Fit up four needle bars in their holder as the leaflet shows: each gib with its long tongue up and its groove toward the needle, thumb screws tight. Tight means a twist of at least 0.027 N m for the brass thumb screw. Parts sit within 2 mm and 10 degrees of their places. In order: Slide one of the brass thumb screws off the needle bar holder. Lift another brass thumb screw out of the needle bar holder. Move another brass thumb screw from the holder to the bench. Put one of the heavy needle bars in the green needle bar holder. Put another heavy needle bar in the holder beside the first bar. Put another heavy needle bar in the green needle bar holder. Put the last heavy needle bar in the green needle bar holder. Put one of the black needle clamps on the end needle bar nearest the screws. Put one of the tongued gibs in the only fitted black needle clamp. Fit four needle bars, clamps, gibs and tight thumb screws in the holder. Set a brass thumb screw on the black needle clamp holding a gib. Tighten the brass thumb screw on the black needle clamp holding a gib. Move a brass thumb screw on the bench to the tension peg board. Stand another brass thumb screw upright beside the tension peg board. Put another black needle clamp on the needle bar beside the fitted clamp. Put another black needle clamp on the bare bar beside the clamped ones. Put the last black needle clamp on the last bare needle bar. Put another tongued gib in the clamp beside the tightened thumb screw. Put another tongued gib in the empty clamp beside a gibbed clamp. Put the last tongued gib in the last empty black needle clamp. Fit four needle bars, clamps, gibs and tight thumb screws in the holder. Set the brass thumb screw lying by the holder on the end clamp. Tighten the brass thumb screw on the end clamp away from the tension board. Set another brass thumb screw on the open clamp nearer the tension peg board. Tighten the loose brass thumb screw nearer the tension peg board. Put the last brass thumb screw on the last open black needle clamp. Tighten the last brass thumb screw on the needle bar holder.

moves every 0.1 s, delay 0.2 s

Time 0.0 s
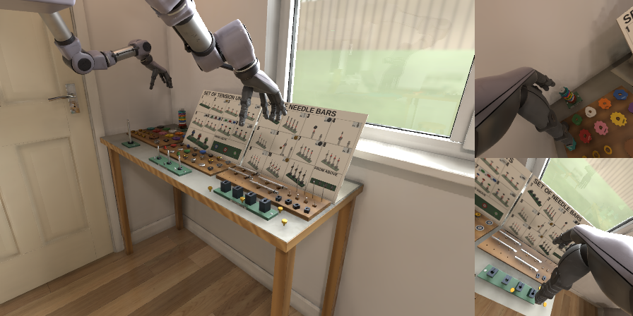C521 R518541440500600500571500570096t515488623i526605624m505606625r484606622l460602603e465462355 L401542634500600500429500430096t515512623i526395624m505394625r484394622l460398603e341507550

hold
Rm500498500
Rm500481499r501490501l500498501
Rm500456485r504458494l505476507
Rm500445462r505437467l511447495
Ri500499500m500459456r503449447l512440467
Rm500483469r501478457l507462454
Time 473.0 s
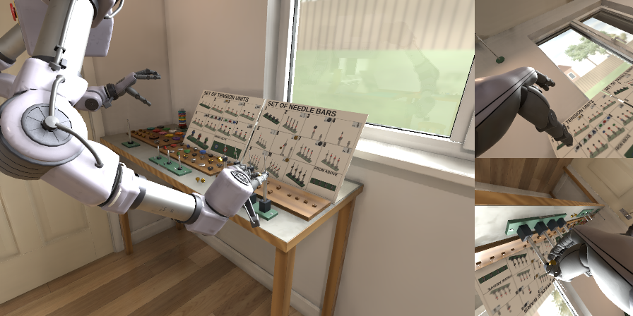C521 R520577419571501570434536566008t514536624i521559625m505559625r488541558l473538554e440526337 L419534532584537541461592497096t515512623i526395624m505394625r484394622l460398603e307516469

R499500501539500540500t501507498i500497499m500496498
R499500502539500540500t501508497i500496499r500501500l500501499
R499500502539500540500r500501498
R499500501537500539500l500501499
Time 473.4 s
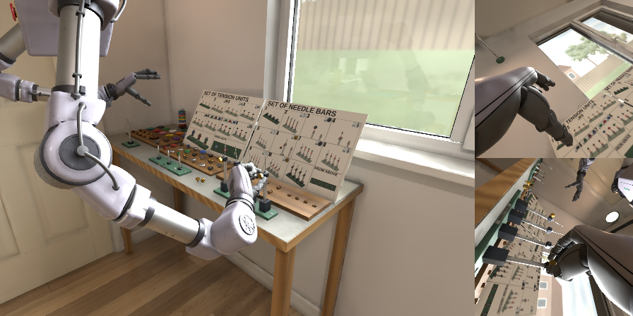C521 R520577420571500571436456564008t515536624i522559625m505559625r488542559l473539553e440538352 L419534532583537541461592497096t515512623i526395624m505394625r484394622l460398603e307516469

R499500501538500539500t501510497i500496499m500495498l500501499
R499499501539501540500i500495499r500500499
R499499501538501540500l500500499
R499499500538501540500
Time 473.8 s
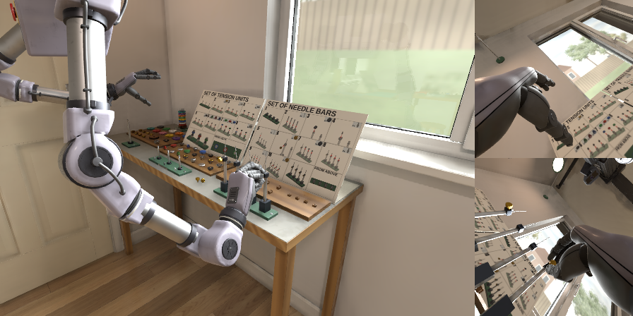C521 R519577420570500571477405522008t515536624i521558625m505559625r488543556l472540552e437546368 L419534532583537541461592497096t515512623i526395624m505394625r484394622l460398603e307516469

R500499499539501540500
R500499499539500541500t501509498i500497499m500496499
R500499499538500541500t501508498
R500499499537500539500i500498499
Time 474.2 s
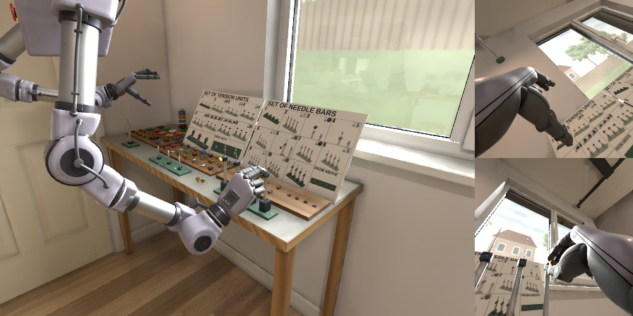C521 R519577420571499571532411467007t515536624i521558625m505559625r488543556l472540551e425548376 L419534532584537541461592497096t515512623i526395624m505394625r484394622l460398603e307516469

R500500499533501536500t501506498m500497499
R500500499531500533500t500505499m500498499r500500501l500500501
R499499499527500529500t500504499i500498500r500499502l500499502
R500499500524500526500i500499500r500499503
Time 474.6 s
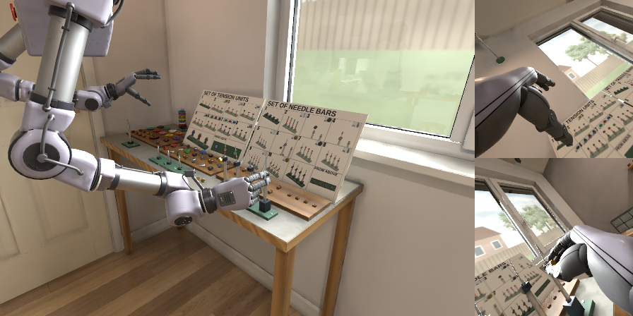C521 R520577420571499570566466433008t515536624i521559625m505559626r488543556l472540551e410544376 L419534532584537541461592497096t515512623i526395624m505394625r484394622l460398603e307516469

R500499500522499523500l500499502
R500499500521498523500t501503499m500498499r500499502
R500499500523498525500r500499502l500499502
R500500500524498526500t501502499m500499499r500499502
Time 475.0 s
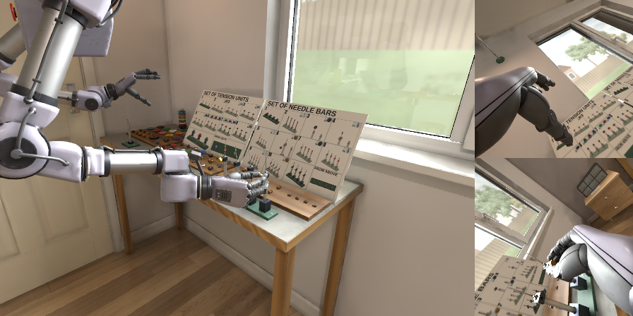C521 R520576420572498569569518429009t514535624i521559625m505560626r488542559l473539553e408539365 L419534532584537541461592497096t515512623i526395624m505394625r484394622l460398603e307516470

R501500500524499526500t501503499m500498499r500500502l500500502
R501500499522499524500t501504499
R501500499518498520500t501507498i500498499m500497499r500500499l500501500
R500500499510498512500t501508498i500497499m500496499r500501498l500500498
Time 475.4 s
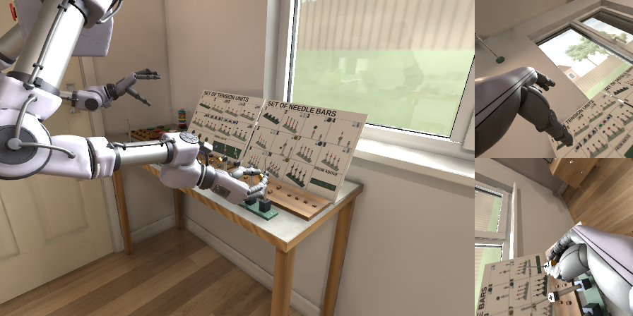C521 R520576420572499569554563445009t515535624i521559625m505560625r489541561l473538555e421533347 L419534532584537541461592497096t515512623i526395624m505394625r484394622l460398603e307516470

Rr500500497l500500498
Rm500496498r500501497l500501498
Rt500506498l500501498
Rt500504499
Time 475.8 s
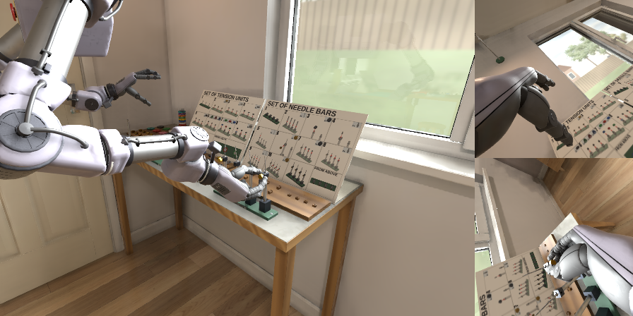C521 R520576420571500570545577455008t515536624i521559625m505560626r488541559l473539554e431527338 L419534532584537541461592497096t515512623i526395624m505394625r484394622l460398603e307516469

Ri500498499m500497499
Rt500503499m500498499r500500501l500500501
Rt500502500i500499500m500499500
Rt500501500i500501500m500501500r500500499l500500501
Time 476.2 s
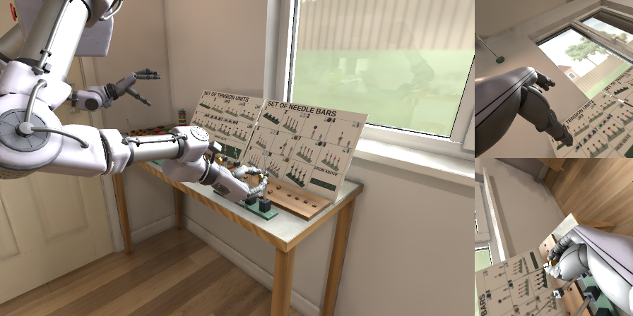C521 R520576420571500571545577455008t515536624i521558625m505559625r488542557l472540552e431527338 L419534532584537541461592497096t515512623i526395624m505394625r484394622l460398603e307516469

Rt500500499r500500499l500500499
Rt500499500i500501500m500501500l500500499
Rt500499500i500501500m500501500
Rt500497500i500503500m500503500
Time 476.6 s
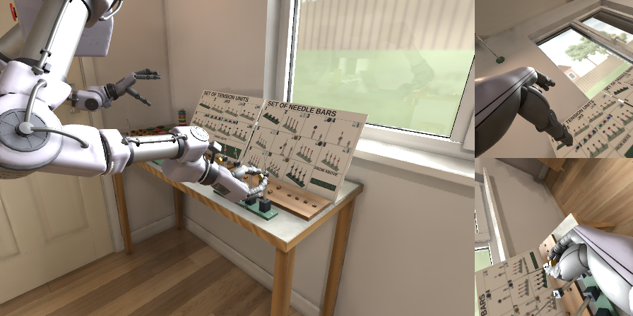C521 R520576420571500571545577455010t514535624i522560625m505561625r488542557l472540553e431527338 L419534532584537541461592497096t515512623i526395624m505394625r484394622l460398603e307516469

Rt500497500i500504500m500504500
Rt500497500m500502500r500499503l500499502
Rt501498500r500499505l500499504
R500500500499500499500t501498500r500499506l500499505
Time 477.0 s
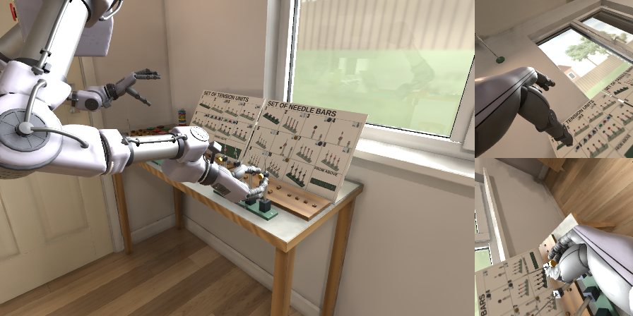C521 R520576420571500571545577455017t514532624i522563625m505564625r488542557l472540552e431527338 L419534532584537541461592497096t515512623i526395624m505394625r484394622l460398603e307516469

R500500500493500493500r500499505l500499504
R500500500486500485500r500499504l500499503
R499500501480500479500
R499500501476501475500
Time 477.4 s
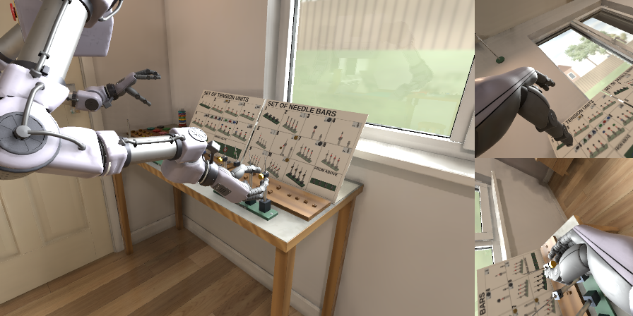C521 R520576419571500571550570450019t515530624i522564625m505564625r489540564l473538558e429528339 L419534532584537541461592497096t515512623i526395624m505394625r484394622l460398603e307516469

R500500500474501473500l500500501
R499500500475501474500
R499500500478501476500
R499500501478501477500
